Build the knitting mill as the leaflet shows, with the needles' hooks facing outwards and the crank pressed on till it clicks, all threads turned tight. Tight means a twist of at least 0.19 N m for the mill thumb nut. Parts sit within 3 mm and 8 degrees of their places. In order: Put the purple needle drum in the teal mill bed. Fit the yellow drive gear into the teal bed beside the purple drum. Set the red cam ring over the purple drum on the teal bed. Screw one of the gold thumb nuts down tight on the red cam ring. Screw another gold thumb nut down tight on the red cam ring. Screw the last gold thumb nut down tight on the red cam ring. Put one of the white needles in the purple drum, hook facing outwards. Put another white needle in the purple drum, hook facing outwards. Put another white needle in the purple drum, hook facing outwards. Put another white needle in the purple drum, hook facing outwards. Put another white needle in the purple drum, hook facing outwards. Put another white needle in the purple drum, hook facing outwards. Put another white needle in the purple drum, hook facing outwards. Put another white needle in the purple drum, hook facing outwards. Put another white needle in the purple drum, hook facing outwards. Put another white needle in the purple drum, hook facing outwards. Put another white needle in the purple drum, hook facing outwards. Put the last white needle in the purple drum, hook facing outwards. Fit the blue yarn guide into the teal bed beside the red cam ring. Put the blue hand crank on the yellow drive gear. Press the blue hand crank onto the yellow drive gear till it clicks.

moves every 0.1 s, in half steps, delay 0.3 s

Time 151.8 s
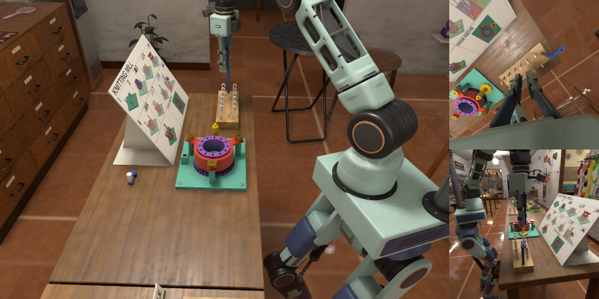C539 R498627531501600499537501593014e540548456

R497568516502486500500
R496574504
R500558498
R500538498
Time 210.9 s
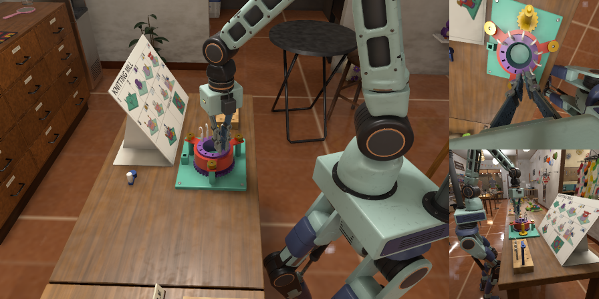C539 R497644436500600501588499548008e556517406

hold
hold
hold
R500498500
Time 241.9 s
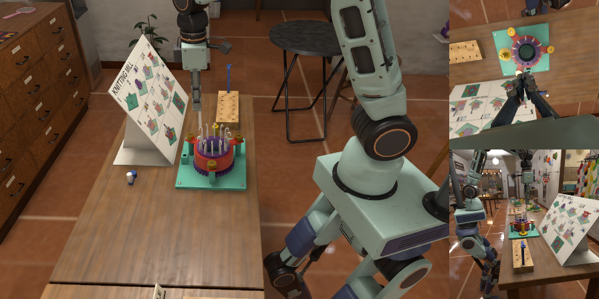C539 R479621451500600500506500400002e545521402

R500540500
R500524500
R500516502
R500508500
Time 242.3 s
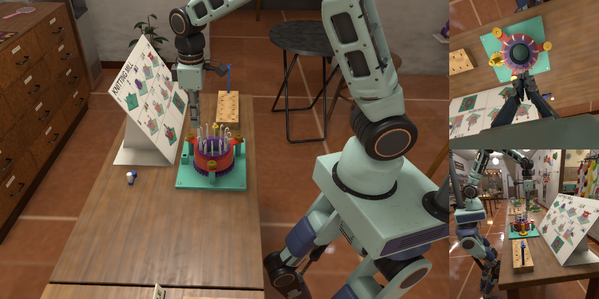C539 R478633447501600499496500400002e540523400

R500504500
hold
R500500500
hold
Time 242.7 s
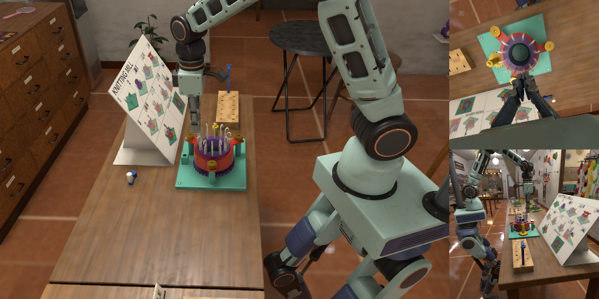C539 R478636448501600500496500400002e538524401

hold
R500506500
R500514500
R500526500
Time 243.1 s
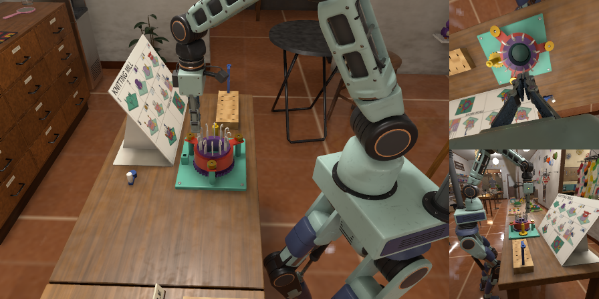C539 R478636448501600500496500400002e538524401

R500534500
R500532500
R500520500
R500510500
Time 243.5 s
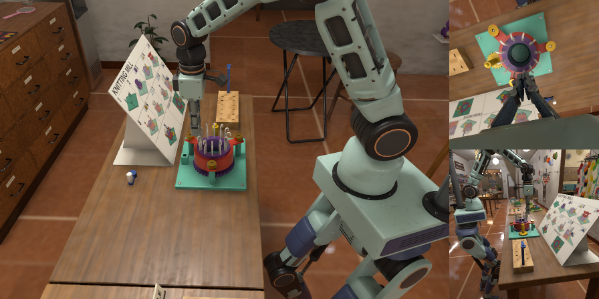C539 R478640448501600500496500400002e537525401

R500502500500500500510
R500500500500500500503
hold
hold
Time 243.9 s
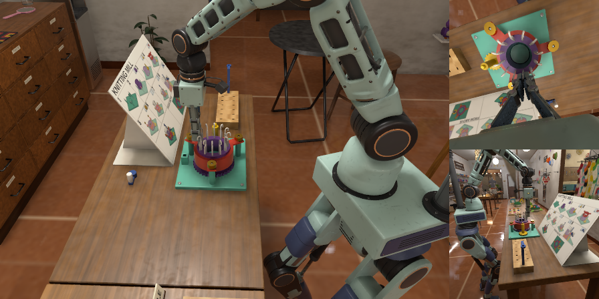C539 R478644448501600500496500400002e534526401

hold
hold
hold
R500488500
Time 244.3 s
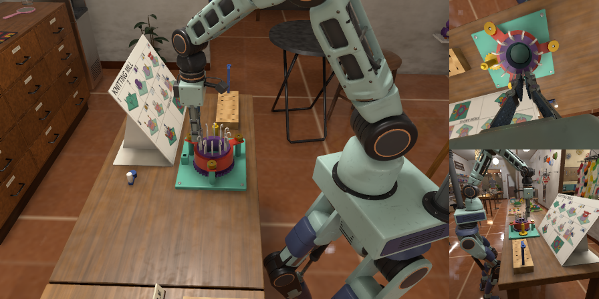C539 R478644448501600500496500400008e534526401

R500470500
R500446502
R500432504500494500500
R503440516500478500500
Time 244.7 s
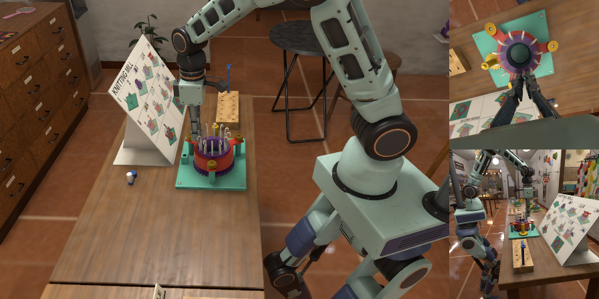C539 R478642448501600500496500400008e535526401

R508454530500462500520
R511476543498444500500
R513492557500426500500
R516500569500408500500
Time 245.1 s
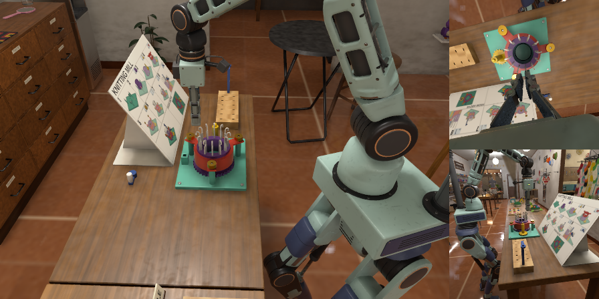C539 R479629450500600500507500400008e541523401

R519500577500396500500
R521498583500390500500
R519500585500386500500
R519500585500386500500
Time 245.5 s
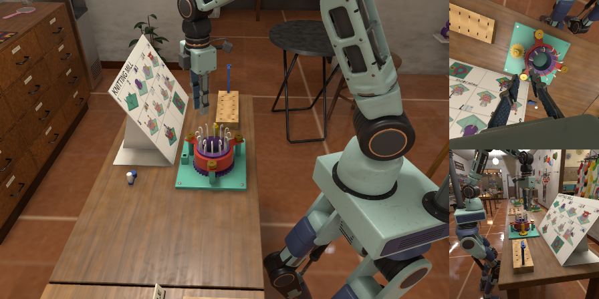C539 R482627463500600499562499421028e541523408

R519498583500388500500
R521498583500388502500
R521500585500388502500
R521500585500386500500
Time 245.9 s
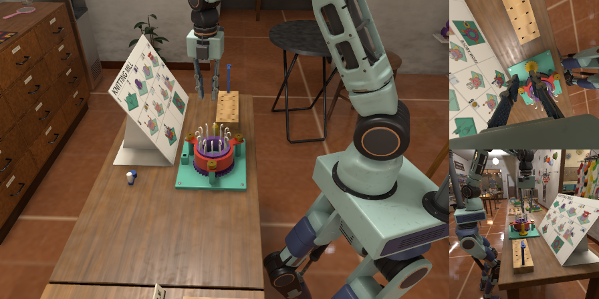C539 R486627481501600499600499493028e540526420

R519498583500386500500
R519498583500386502500
R521498585500388502500
R519500585502388502500
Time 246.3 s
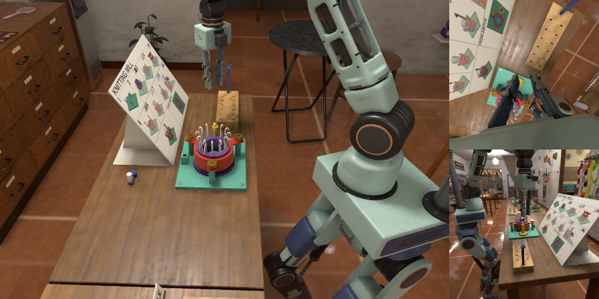C539 R490626499501600499572500570028e541530433

R519500583502388502500
R519500581502388500500
R519498583502388500500
R519500583500386500500
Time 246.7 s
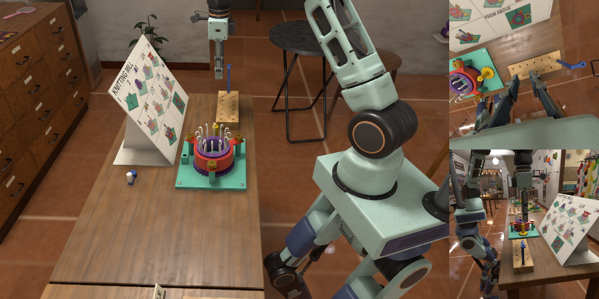C539 R494626518500600499496501600028e544538447

R521500583500390502500
R516500573500404502500
R514502561502416502500
R511518547502434500500
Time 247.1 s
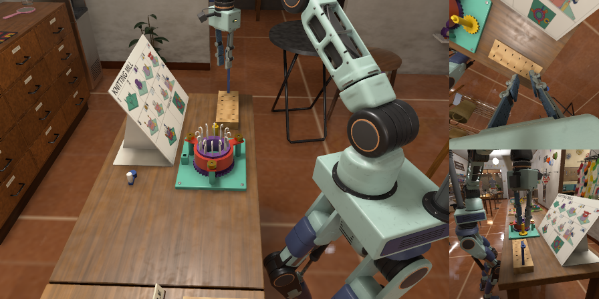C539 R499626536501600499423501564028e546550461

R508530536502452500500
R501534520502472500500
R498528508502488500500
R500516502
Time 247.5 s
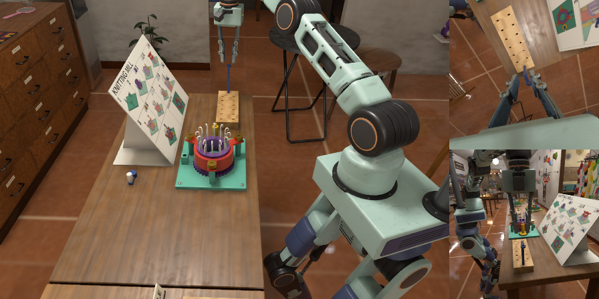C539 R502628548500600499401501513028e545568472

hold
hold
hold
hold
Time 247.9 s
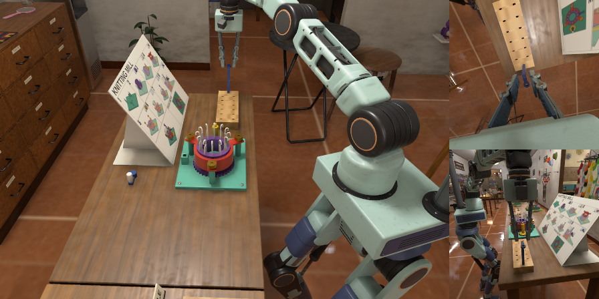C539 R502633550501600500400501503028e545572474

R500508500
R500516502
R500530502
R502540500
R500534500
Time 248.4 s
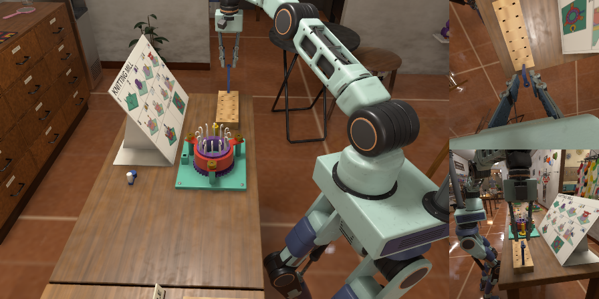C539 R502634550501600500400501504028e545571474

R500522500
R500512500
hold
hold
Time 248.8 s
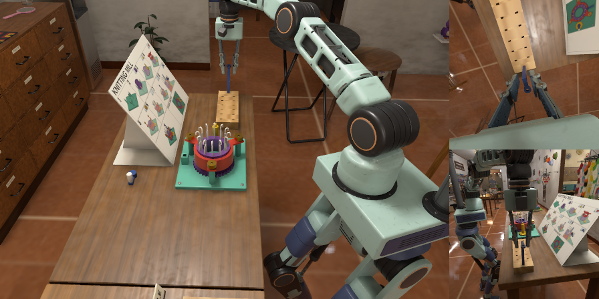C539 R502640550501600500400501504028e546571474

R498500500498500500472
hold
hold
hold
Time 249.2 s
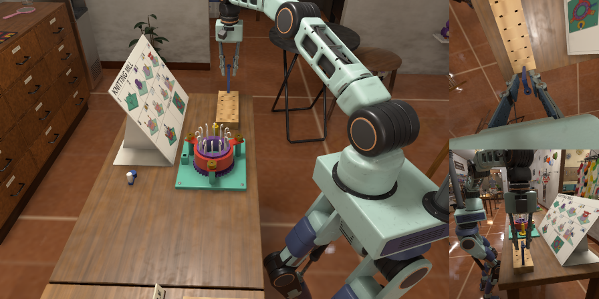C539 R502642550501600500400501504028e546571474

hold
hold
hold
hold
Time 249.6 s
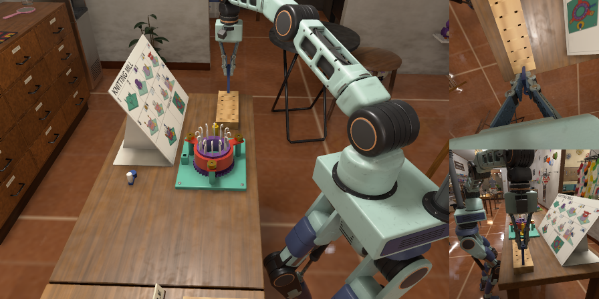C539 R502642550500600499400500504009e546573475

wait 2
R500488500
R500470500
R500446498
R498432494502502500500
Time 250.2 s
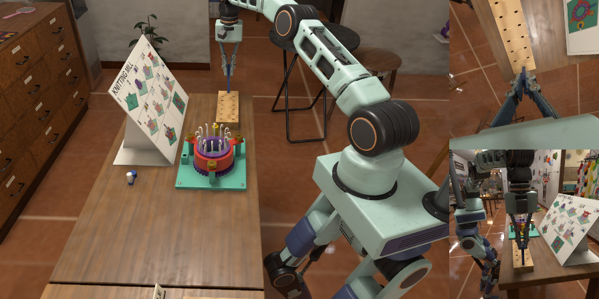C539 R502642550501600499400501504008e546573475

R493436476500510500500
R485450457500520500500
R476468433500530500500
R471482412500538500500
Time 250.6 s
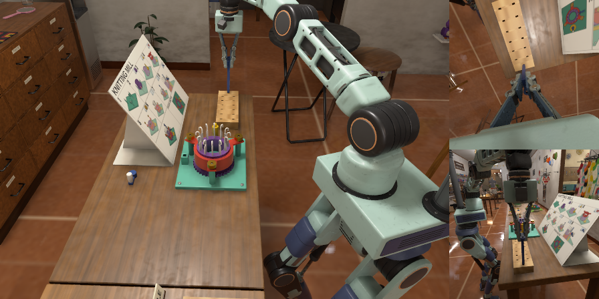C539 R502632550500600500400500504008e545572474

R466490392500546500500
R461490378498552500500
R458490372498556498500
R458492374498556498500
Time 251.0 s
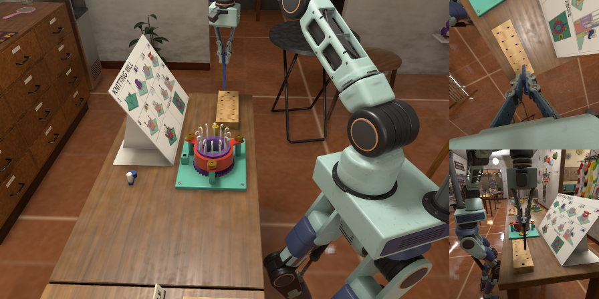C539 R497624536500600500403500525008e547552464

R458492374498556498500
R458490374498556500500
R456488374498556500500
R456488372498556500500
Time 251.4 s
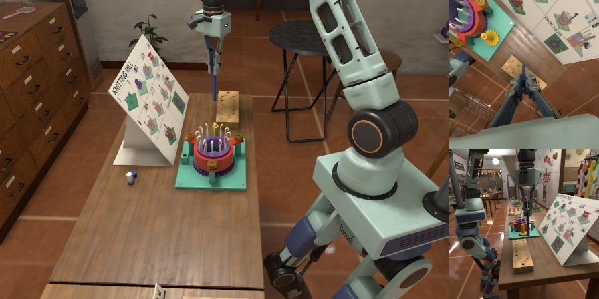C539 R488622509500600501421500561008e546535446

R459490378498554498500e501478448
R461492386498550498500
R466494400498544500500
R471498410498540500500
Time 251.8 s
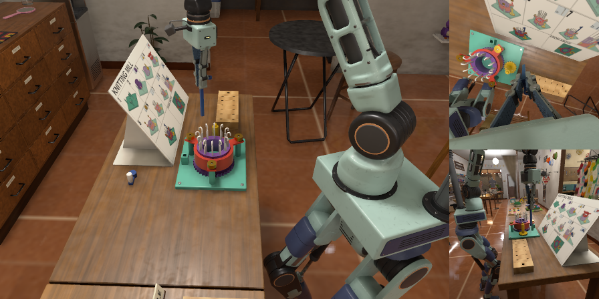C539 R479620482500600501452499588008e546527430

R475504423498536500500
R476514433498532500500
R483536451500522500500
R490556469500512500500
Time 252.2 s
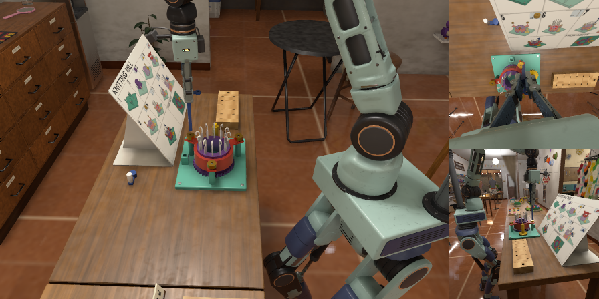C539 R472619459501600500484500599008e545523420

R495552488498506500500
R498536498
R500518500
hold
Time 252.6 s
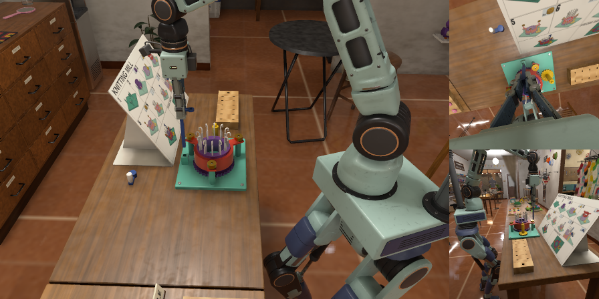C539 R469626448501600500502500600008e543524417

hold
hold
hold
R500504502
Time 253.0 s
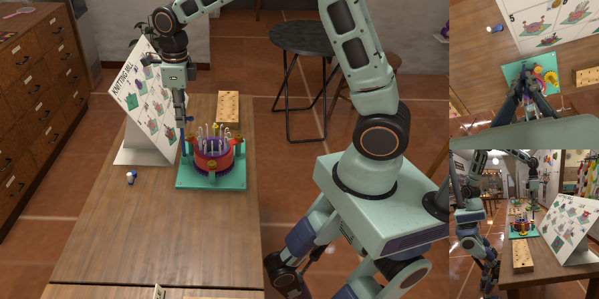C539 R468631448501600499503501600008e541525418

R500508502
R500510502
R500510502
hold
hold
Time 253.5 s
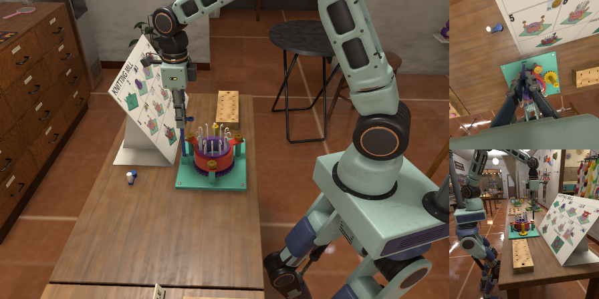C539 R468632448501600499502501600008e541525418

hold
R500514498
R500526500
R500532500
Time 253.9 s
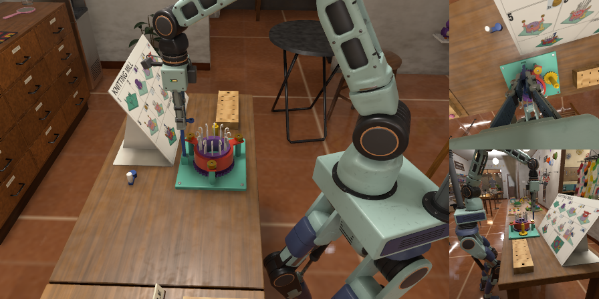C539 R468633448501600499502501600008e540526418

R500528500
R502516500
R500506500
hold
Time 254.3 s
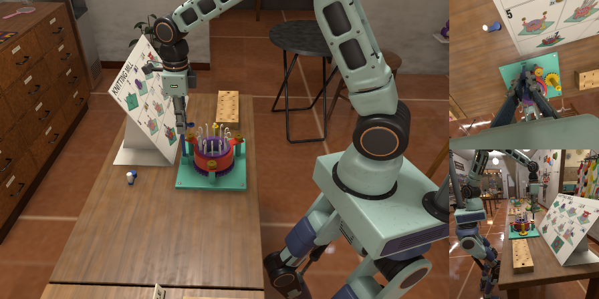C539 R468638448501600499502501600008e539527419

R500500500
R500500500500500500513
hold
hold
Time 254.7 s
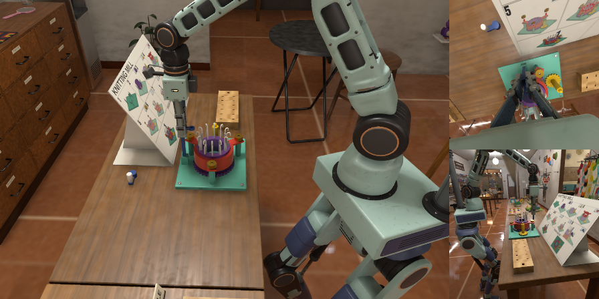C539 R468640448501600499502501600008e538527419

hold
hold
hold
hold
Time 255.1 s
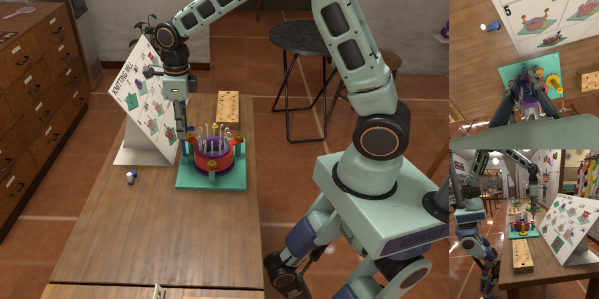C539 R468640448501600499502501600022e538527419

hold
hold
hold
hold
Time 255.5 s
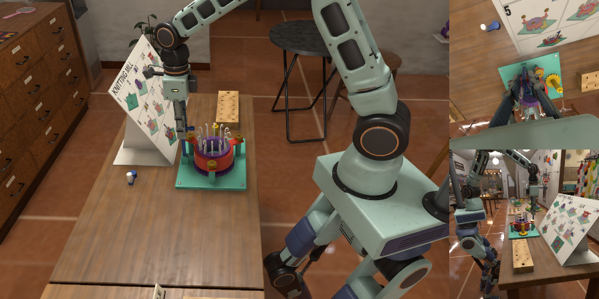C539 R468640448501600499502501600022e538527419

R500488500
R500472500
R500450500500502500500
R496436498500504500500
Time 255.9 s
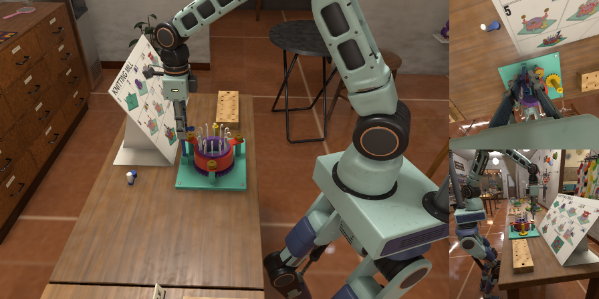C539 R468640448501600499502501600022e538527419

R484438495502516500500
R471454490506532500523
R459484486508544500500
R449510483508554502500
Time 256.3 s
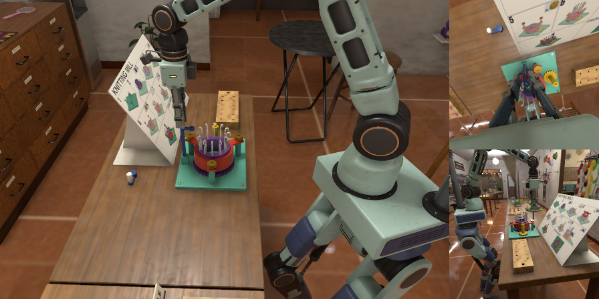C539 R468628448501600500505500600022e541525418

R437530482510570503500
R424538476512582507500
R420540473513586509500
R422540475513584511500
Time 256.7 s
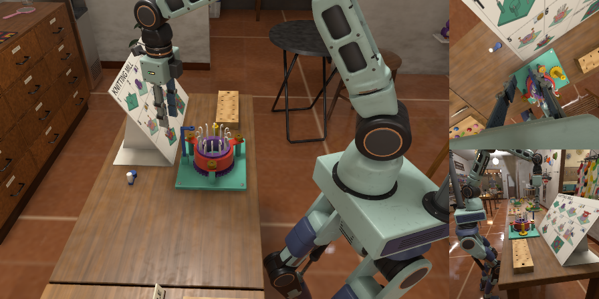C539 R458626445501600505540495591045e537527414

R433538478511574511500
R447536483509558512500
R459548486507546510500
R465566488507540510500
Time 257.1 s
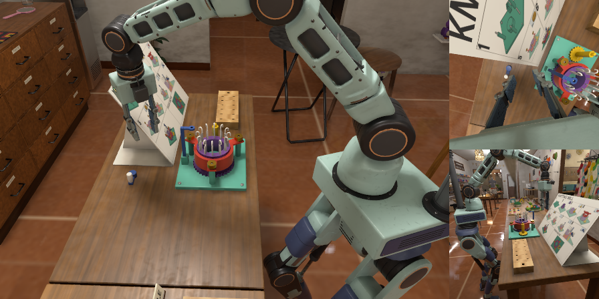C539 R442635439501599514587492550045e522536407

R467574490506534508500
R471568492504530508500
R484550495502520506500
R492534498
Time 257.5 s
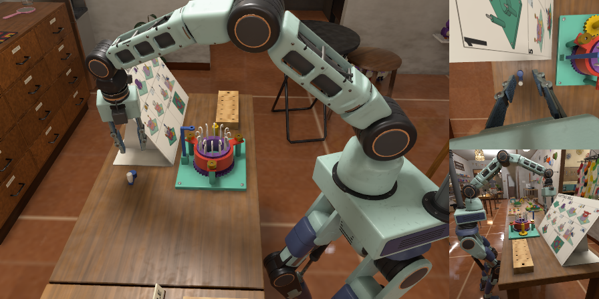C539 R433647436500598519598496517045e512546401

R500516498500502502500
hold
R500498500
hold
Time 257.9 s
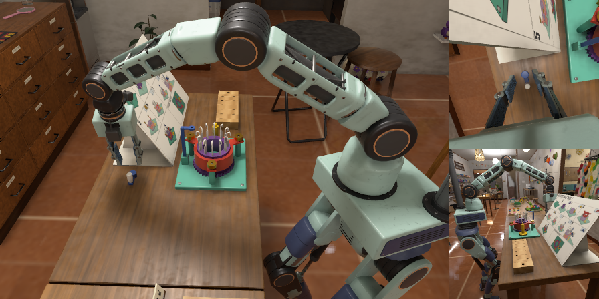C539 R429656435500598521600499505045e507554399

hold
hold
R500512500500500500495
R500526500500502500500
R500542498
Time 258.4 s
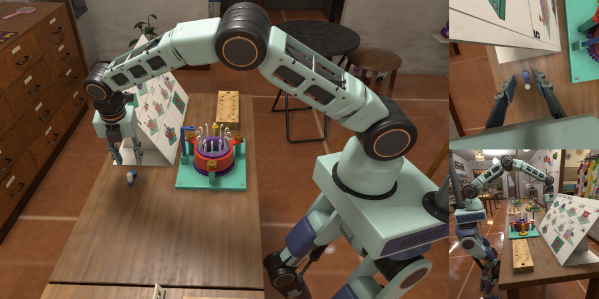C539 R429657435499598520600500505045e507554399

R500550498500502500500
R500546498
R500532500
R500516500
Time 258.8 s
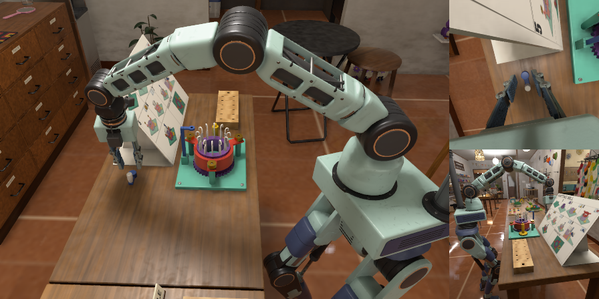C539 R429661435500598520600500504040e506556399

hold
hold
R500500500500500500460
hold
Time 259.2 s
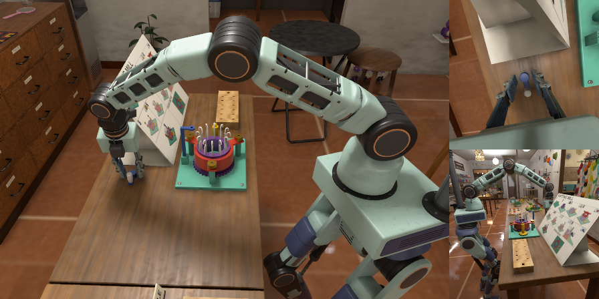C539 R429669435500598520600499503040e503560399

hold
hold
hold
hold
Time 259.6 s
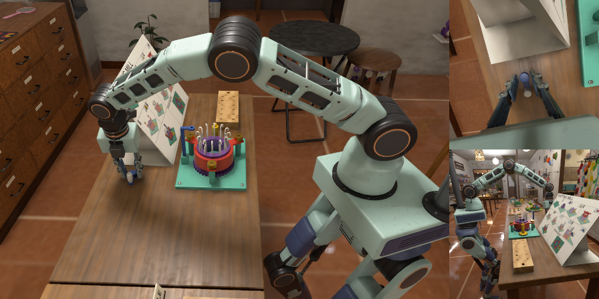C539 R429669435500598520600500503027e503560399

hold
hold
R500486500
R502472500500498500500
